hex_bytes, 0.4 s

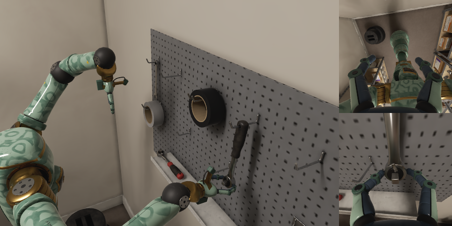R 158 512 563, 82 22 54, 55 -1 -84, 33, tips 0 -22 96, 0 21 97. L -200 427 847, 2 100 3, 30 3 -95, 62, tips 0 37 97, 0 -36 97. Camera 1896, 0 47 88, 100 0 0

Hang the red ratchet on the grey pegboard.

7DD7F676F80080080052580078880E80087F7FD92A7E4A20867879B649478007A88088008AE807
